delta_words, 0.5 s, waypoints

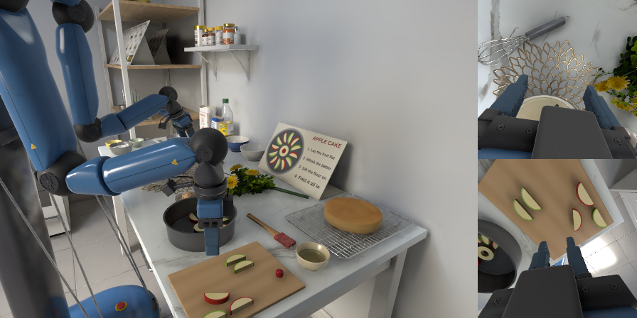R -57 383 519, 0 100 1, 5 1 -100, 31. L -217 346 1209, 31 92 23, 61 -1 -79, 94. Base. Camera 502, 0 34 94, 100 0 0

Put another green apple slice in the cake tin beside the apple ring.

R right 10 down 36 near 92 tipnear 1 ccw 28 L right 0 tipaway 0
